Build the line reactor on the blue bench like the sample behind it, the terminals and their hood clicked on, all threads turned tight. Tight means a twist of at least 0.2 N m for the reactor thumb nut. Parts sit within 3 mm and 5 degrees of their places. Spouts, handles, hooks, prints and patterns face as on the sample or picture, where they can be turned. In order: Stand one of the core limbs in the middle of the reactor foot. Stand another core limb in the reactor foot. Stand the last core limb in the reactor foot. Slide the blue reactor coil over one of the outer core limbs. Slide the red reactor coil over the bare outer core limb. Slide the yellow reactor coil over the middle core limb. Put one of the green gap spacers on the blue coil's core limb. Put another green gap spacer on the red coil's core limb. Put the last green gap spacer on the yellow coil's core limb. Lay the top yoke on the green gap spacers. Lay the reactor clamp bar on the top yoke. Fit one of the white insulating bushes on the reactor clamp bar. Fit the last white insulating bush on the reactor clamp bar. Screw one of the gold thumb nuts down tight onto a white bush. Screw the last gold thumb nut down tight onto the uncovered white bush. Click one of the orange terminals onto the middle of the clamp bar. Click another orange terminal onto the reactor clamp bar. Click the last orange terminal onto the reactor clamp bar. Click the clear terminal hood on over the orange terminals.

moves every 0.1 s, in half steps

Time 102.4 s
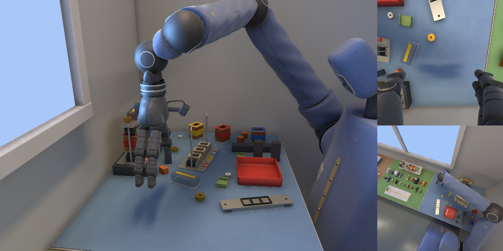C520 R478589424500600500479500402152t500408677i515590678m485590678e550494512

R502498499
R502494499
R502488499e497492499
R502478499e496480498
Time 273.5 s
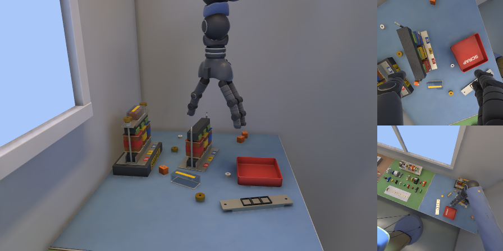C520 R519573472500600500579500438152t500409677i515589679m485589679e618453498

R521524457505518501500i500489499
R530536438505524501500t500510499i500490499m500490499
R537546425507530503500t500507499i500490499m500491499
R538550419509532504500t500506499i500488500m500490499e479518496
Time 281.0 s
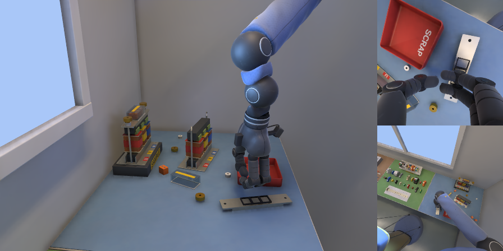C520 R539607432495598518530518406000t500486659i515509660m485509660e600470492

R505498492500502500500t500492500i500510500m500511500
R510502482500508500500t500482502i500520500m500520500
R515508470500514500500t500480501i500521500m500521500
R520512460500518500500i500515500m500515500
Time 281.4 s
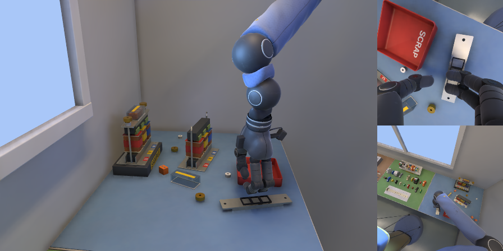C520 R541609429496598518525518405029t500473660i515524660m485524660e598471491

R522516459498516501500
R517516466498514501500
R515514477500510500500
Rt500500499
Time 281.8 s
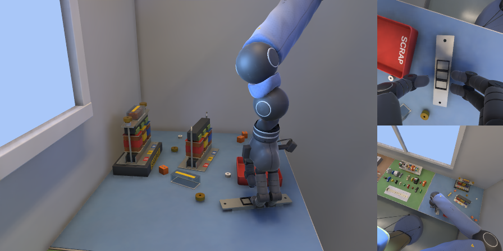C520 R544613422498598518514518403043t500466659i515531660m485532660e594475488

hold
R501496497
hold
R501502497
R501512497
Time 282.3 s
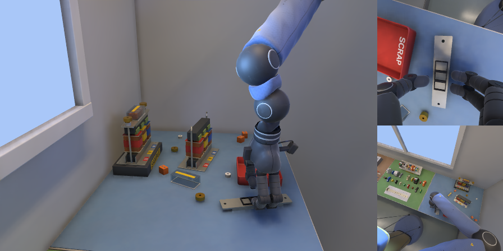C520 R544613422498598518514518403043t500467658i515532660m485532660e593475488

R501518497
R501520497
R501516497
R501510497
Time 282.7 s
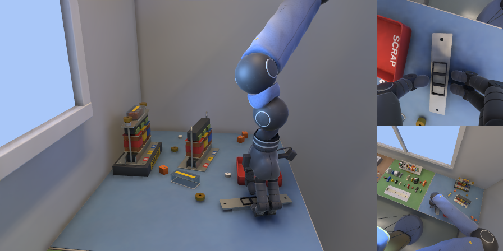C520 R544618422498598518514518403043t500467658i515532660m485532660e592478487

R501504497e500498500
hold
hold
hold
Rt500504500i500497500m500497500
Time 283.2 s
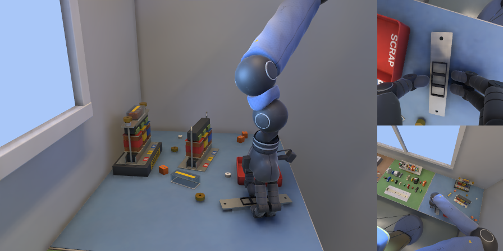C520 R544619422498598517514518403042t500467658i515531660m485531660e592478487

Rt500506500i500495500m500495500
hold
Rt500499500i500495500m500495500
Rt500500499i500499499m500499499
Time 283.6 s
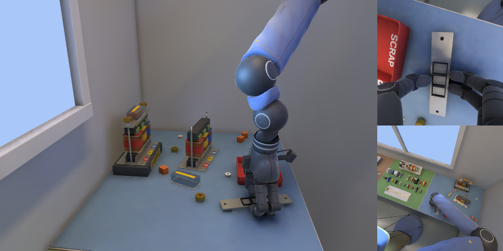C520 R544619422498598518514518403035t500470659i515527660m485527660e592478487

Rt500508496i500494497m500494497
Rt500515493i500490495m500489495
Rt500518492i500487495m500487495
Rt500518491i500486495m500486495
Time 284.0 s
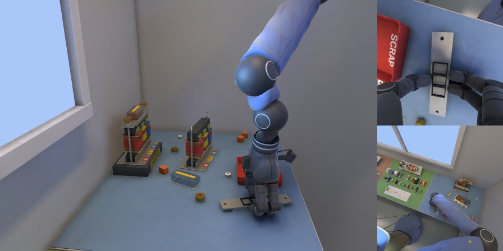C520 R544619422498598518514518403033t500471659i515526659m485526659e592478487

Rt500519491i500485495m500485495
Ri500485494m500485494
Rt500519490
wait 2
R502498499
R502496499
R502490499
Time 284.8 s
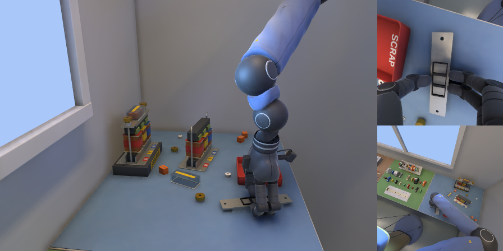C520 R544618422498598518514518403032t500471659i515526660m485526660e592478487

R502484499
R494470510499494498500
R486456527499486498500
R474444550497478499500
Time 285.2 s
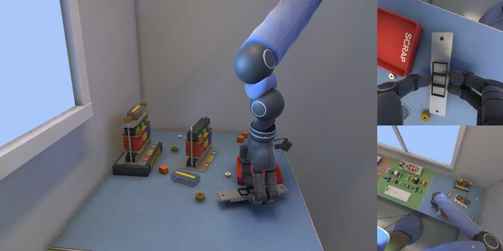C520 R542612426498599516522517404032t500471660i515526660m485526660e595474489

R466442569497470499500
R463446578498466501500
R461448579498464501500e559464521
R458446578500464500500
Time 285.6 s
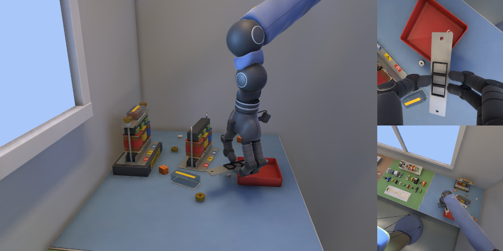C520 R533601444494599513547515413032t500471660i515526660m485526660e609466495

R459446576500466500500
R461448579501466502500
R461448579501464502500
R463448578501464502500
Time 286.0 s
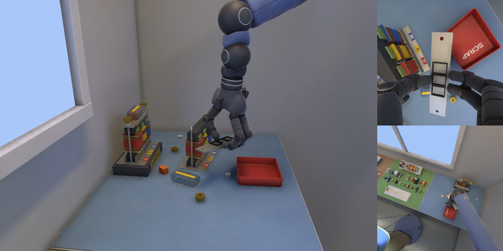C520 R524590462490599510568514428032t500471660i515526660m485526660e619461498

R463448578501466502500e526480505
R460448577502466503500e520478507
R462450576504466502500
R464462577504466502500
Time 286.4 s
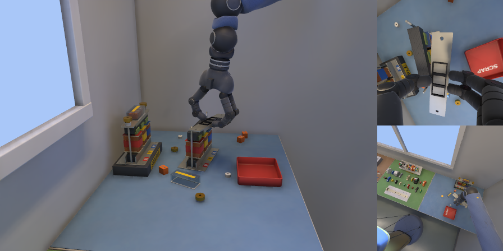C520 R515580480487599508585516449032t500471660i515526660m485526660e624456499

R462474574504466502500
R470492562504472502500
R475504545502480503500t500519488i500486494m500486494
R488504523501488502500
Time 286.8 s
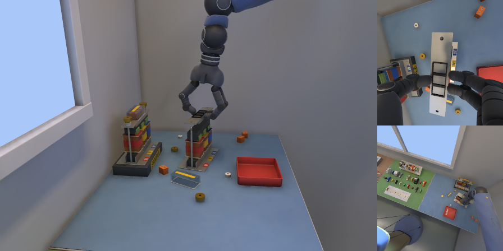C520 R509580493484599505593517467032t500471660i515526660m485526660e624456499

hold
R502494496
hold
hold
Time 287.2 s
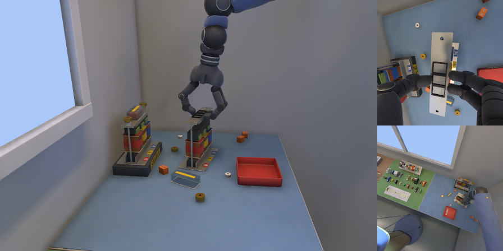C520 R509580493484599506593517467032t500471660i515526660m485526660e624456499

hold
R501504497502500503500
R502512496503500505500
R505512497
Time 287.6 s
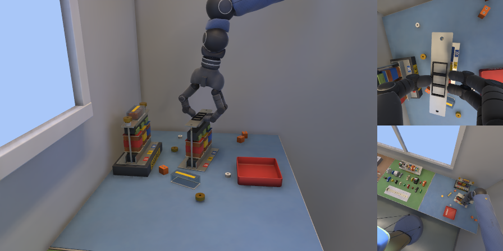C520 R509583493482598507593519468032t500471660i515526660m485526660e625457499

R502506496
R501502497
R501502497
hold
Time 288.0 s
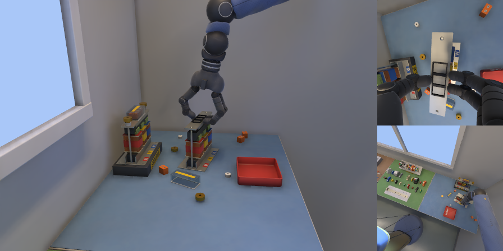C520 R509585493482598507593519468032t500471660i515526660m485526660e624458499

hold
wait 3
R502492496
hold
hold
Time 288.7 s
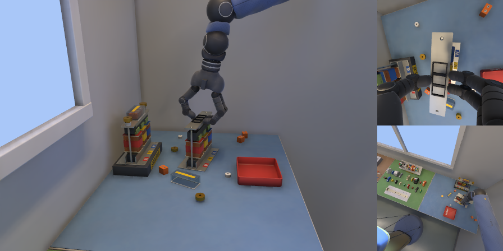C520 R509584493482598507593520468032t500471660i515526660m485526660e625458499

hold
R503504498
R503514498t500520487i500486495m500486495
R501514497e487500498
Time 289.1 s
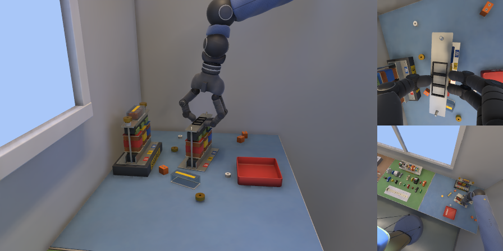C520 R509587493482598507593519468032t500471660i515526660m485526660e624459499

R501510497
R503504498
R503500498
hold
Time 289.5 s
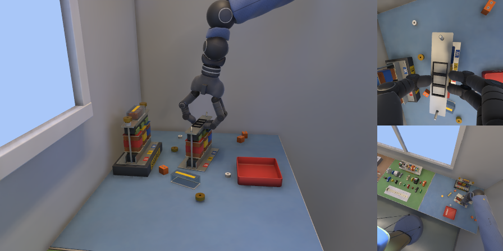C520 R509588493482598507593520468032t500472659i515526660m485526660e623458499

hold
Rt500510494i500493497m500493497
Rt500501500i500499500m500499500
R502494496t500498500i500501500m500501500
R502492496t500497499i500503500m500503500
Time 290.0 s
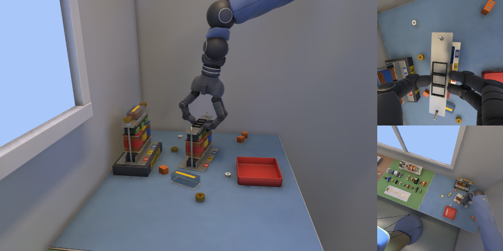C520 R509588493482598507593519468034t500470660i515526660m485526660e623458499

R501490497t500496499i500505500m500505500
R501490497t500495500i500506500m500506500
R501492497t500497500
R503490498
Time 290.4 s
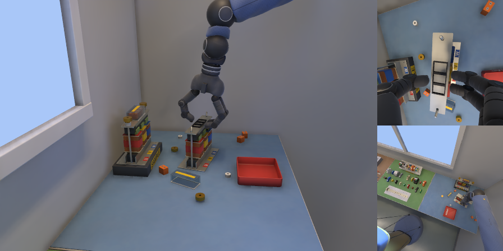C520 R509587493482598507593520468044t500466659i515532660m485532661e623458499

R503482498
R501474502498502501500
R492468518497506499500
R482464541495512496500
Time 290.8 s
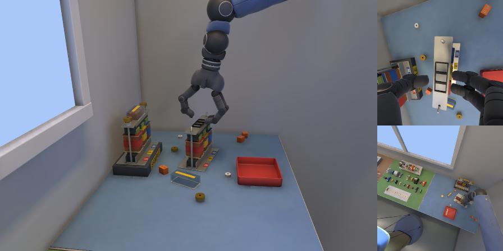C520 R508583495482598506592519465045t500465659i515533661m485533661e624457499

R470474567493520492500
R461488588494528490500
R458500594494530490500t500501500
R460512593495530491500e406510472
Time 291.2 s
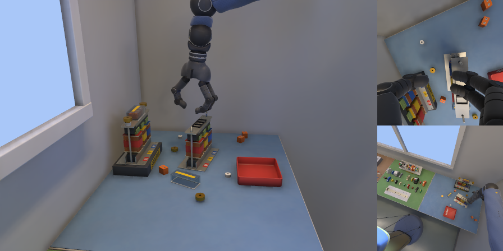C520 R500580514489599503585511448045t500466659i515533661m485533661e611457496

R465536586498528492500
R469558574498524492500
R475578564499520494500
R477584555501518495500
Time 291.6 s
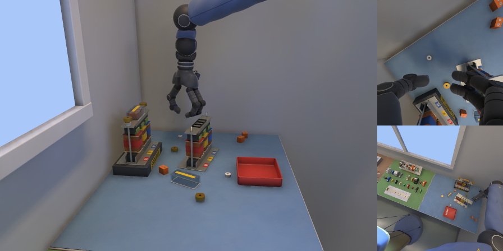C520 R493593531496600500574503432044t500466659i515533661m485533661e590464488

R483578545501514495500
R486568536502512496500e396572427
R491560531502510496500e398576414
R493552523502508499500
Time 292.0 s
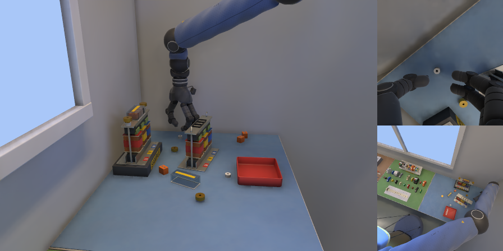C520 R490608540500600499567499426044t500466659i515533661m485533661e569478474

R495544512503506501500e429602416
R501526502e456574442
R504506495e477540469
Re486522485
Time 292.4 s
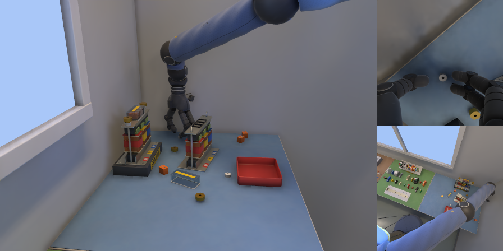C520 R488616544500600499565499424044t500466659i515533661m485533661e561490464

hold
hold
R508496490502500499500t500506500i500494500m500494500
R510498489t500509500i500491500m500491500
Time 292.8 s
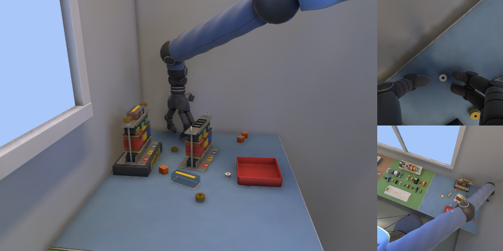C520 R488616544501600500565500424042t500468659i515532660m485532660e560489464

R510498489t500505498i500496498m500496498
R511498491t500501500i500497500m500497500
R510502489t500501500i500495500m500495500
R510506489i500496501m500496501
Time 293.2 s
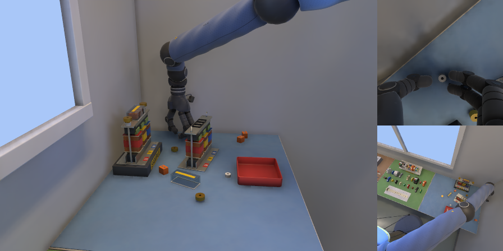C520 R489617543501600500565500424030t500473659i515525660m485525660e561490464

R508508490t500503500i500495500m500495500
R509508492t500504500
R509506492t500502499i500498499m500498499
R510500494t500508496i500492497m500492497
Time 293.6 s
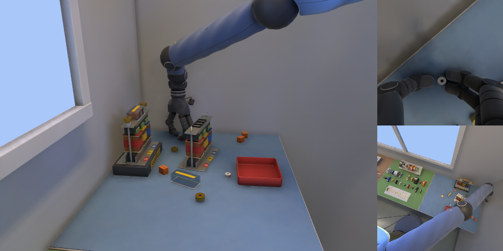C520 R489620543501600500565499424022t500476659i515521660m485521660e559493462

R509498492t500500499i500499500m500499500
Rt500503499i500497499m500497499
Rt500498502i500504502m500504502
Ri500504502m500504502
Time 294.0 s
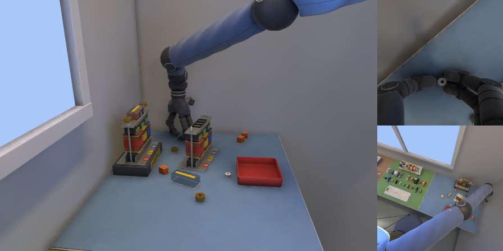C520 R489621543501600500565499424015t500480657i515517659m485517659e559494462

Rt500502502i500498502m500498502
Rt500505501
Ri500496501m500496501
Rt500504500i500495500m500495500
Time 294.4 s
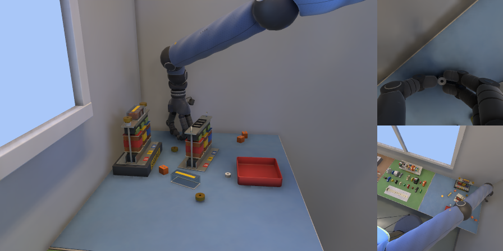C520 R489620543501600500565499424010t500483658i515516660m485516660e559494462

Rt500503500i500495500m500495500
Rt500503500i500495500m500495500
Rt500499500i500500499m500500499
Rt500501499i500499499m500499499
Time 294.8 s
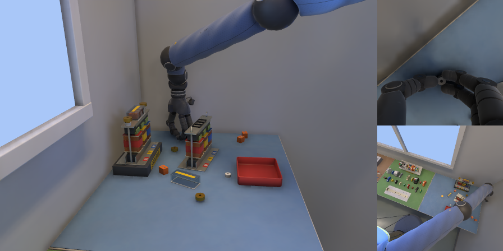C520 R489620543501600500565500424006t500485659i515512660m485512660e559494462

hold
Rt500502499i500498500m500498500
hold
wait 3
R508494490
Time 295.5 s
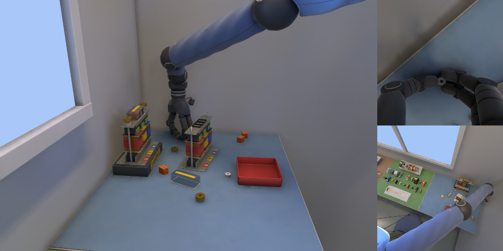C520 R489620543501600500565499424006t500485658i515512660m485512660e559494462

hold
R508488493
R509480492
R514462489
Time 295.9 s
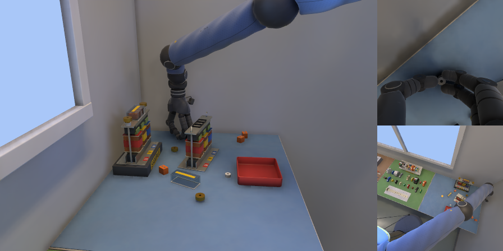C520 R488619543501600500565500424006t500485658i515512660m485513660e560491463

R522442482
R532432472
R539432463
R538432459
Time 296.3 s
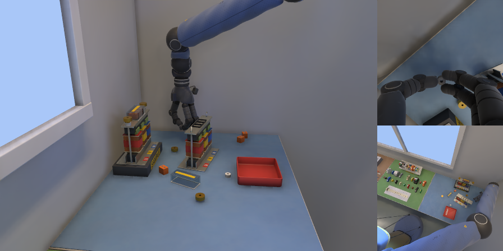C520 R493606538500600501565501424006t500485658i515512660m485513660e578473481

R541424455499502498500
R545418450
R550416447497502499500
R553422445
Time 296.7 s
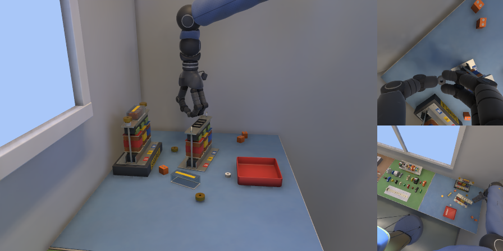C520 R502589528500600502564502423006t500485658i515512660m485513660e599460492

R559436439496504498500
R559458435
R549488445
R534508463498502497500
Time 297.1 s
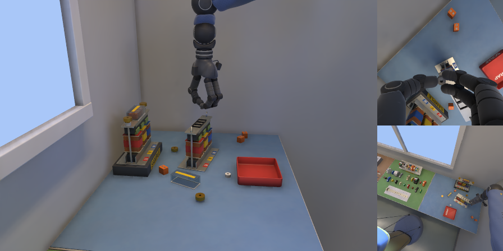C520 R514579516500600501562501422006t500485658i515512660m485513660e615456497

R517510481
hold
R502498496497500499500
hold
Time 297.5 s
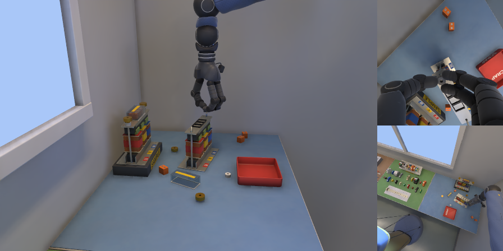C520 R515581514501600500562500421006t500485658i515512660m485513660e616457497

hold
hold
R499500498
R497504499
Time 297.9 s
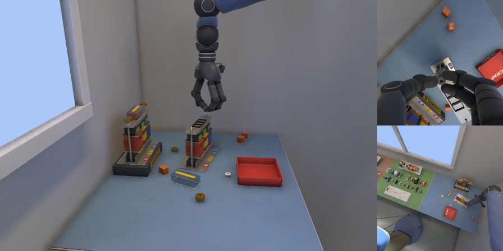C520 R516581514501600500562499421006t500485658i515512660m485513660e616457497

R499504498
R501504497
R502504496
R503502498501500502500t500502500i500497499m500497499
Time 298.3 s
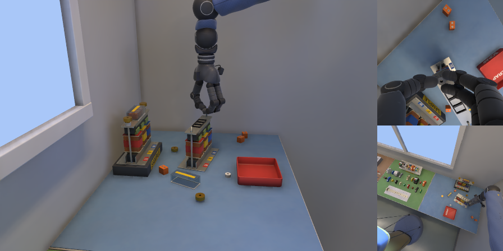C520 R515583514501600500562499421006t500485658i515512660m485513660e615458497

hold
hold
R501498497
hold
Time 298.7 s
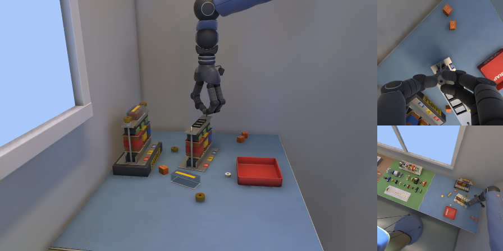C520 R515584514500600500562500421005t500484659i515512660m485512660e616458497

hold
hold
R502502496t500504498
R502510496
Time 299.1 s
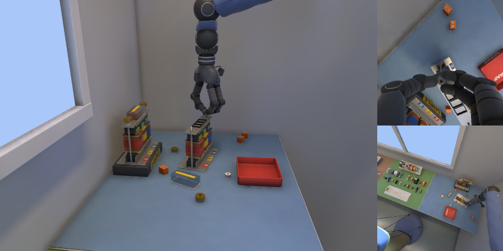C520 R515584514500600500562500421005t500484659i515512660m485512660e616458497

R501512497
R502510499
R503504498
R502500496
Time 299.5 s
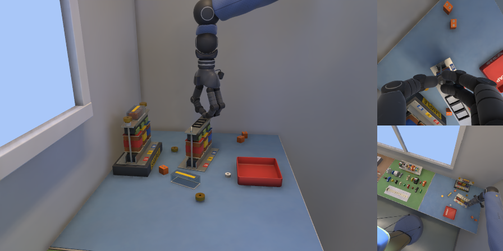C520 R515587514500600500562500421005t500485659i515512660m485512660e615459497

R502498496
hold
hold
R501496497t500502499i500498499m500498499
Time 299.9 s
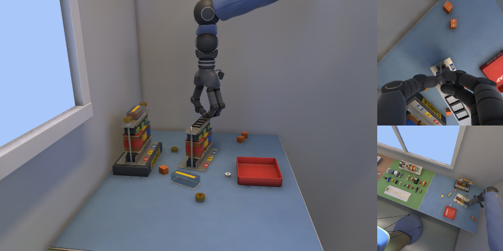C520 R515587514500600500562500421005t500485659i515512660m485512660e615459497

R502494496t500501500i500499500m500499500
R502492496t500499500i500501500m500501500
R503490498t500498500i500502500m500502500
R503490498t500497500i500504500m500504500
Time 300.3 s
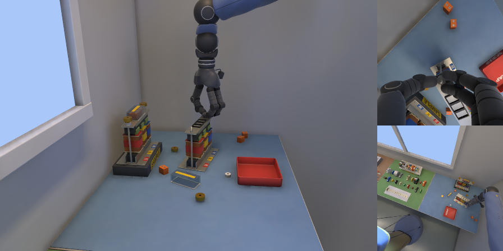C520 R515587514500600500562500421007t500484659i515512660m485512660e615459497

R501492497t500496500i500505500m500505500
R501492497t500494500i500508500m500508500
R501490497
R502482496
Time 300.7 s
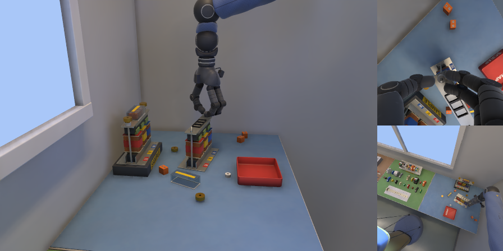C520 R515585514500600500562500421020t500477659i515520660m485520660e615459497

R503476493500502500500
R508474482500508500500
R513476462500518500500
R516488444500526500500
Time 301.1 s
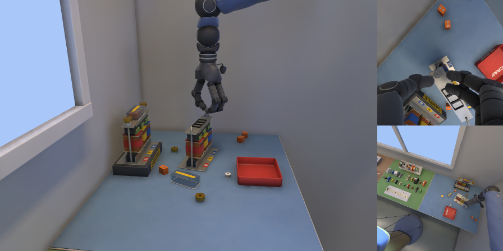C520 R516581511500600500558500419023t500477659i515521660m485522660e618457498

R520502432499530498500e505502501
R524514430499534498500e504504502
R521520429500534500500
R521528429500534500500
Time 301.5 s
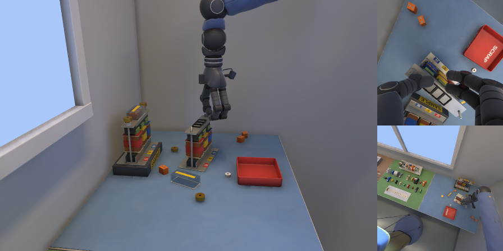C520 R520584495500600501534501406023t500477659i515522660m485522660e621458498

R521536429497534499500
R523548428497534499500
R523558428500534500500
R523562428500534500500
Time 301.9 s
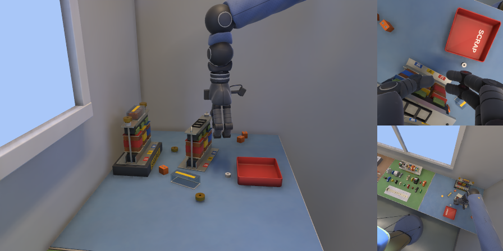C520 R524593482501600500511500401023t500477659i515522660m485522660e621463498

R522562431498534501500e485526495
R523562433498532501500e483522494
R521560434498530501500
R516552449498524501500
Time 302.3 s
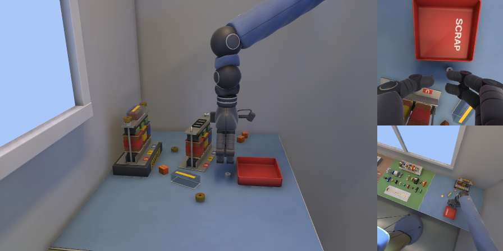C520 R529610465501600500483500402023t500477659i515522660m485522660e616469497

R512540465500516500500
R508522482500508500500
hold
hold
